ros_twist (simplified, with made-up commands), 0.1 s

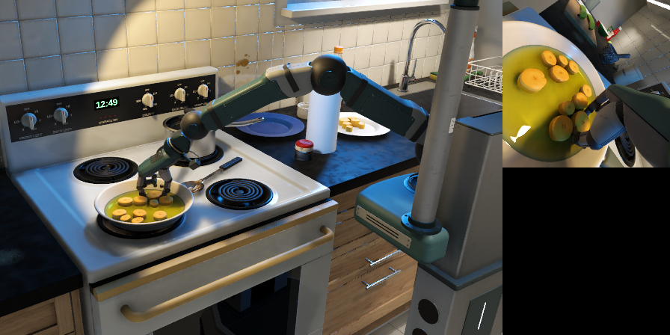R 498 588 39, 18 -8 -98, 37 93 -1, 23, tips 14 20 125, 15 72 126, 7 45 64. Base. Camera -722 1067 725, 76 -49 -42, -53 -85 4

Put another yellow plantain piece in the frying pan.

twist: {linear: {x: 0.000, y: 0.000, z: 0.000}, angular: {x: 0.00, y: 0.00, z: 0.00}}
gripper: {position: 0.027}
thumb: {thumb_x: 0.000, thumb_y: -0.024, thumb_z: 0.000}
index: {index_x: 0.000, index_y: 0.021, index_z: 0.000}
middle: {middle_x: 0.000, middle_y: 0.000, middle_z: 0.000}
cmd_vel: {linear: {x: 0.000, y: 0.000}, angular: {z: 0.00}}
